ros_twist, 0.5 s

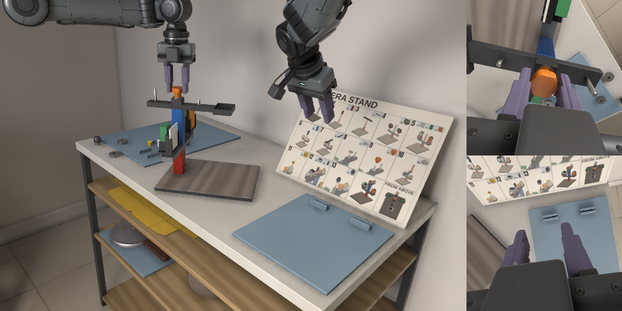R 350 -311 277, 53 0 -85, 0 -100 0, 43. L 236 82 276, 0 0 -100, -64 77 0, 34. Base. Camera -359 -756 511, 65 65 -39, 72 -69 4

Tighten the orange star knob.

right_twist: {linear: {x: 0.000, y: 0.000, z: 0.000}, angular: {x: 0.00, y: 0.00, z: 0.00}}
right_gripper: {position: 0.043}
left_twist: {linear: {x: -0.001, y: 0.001, z: 0.000}, angular: {x: 0.01, y: -0.01, z: -1.96}}
left_gripper: {position: 0.028}
cmd_vel: {linear: {x: 0.000, y: 0.000}, angular: {z: 0.000}}
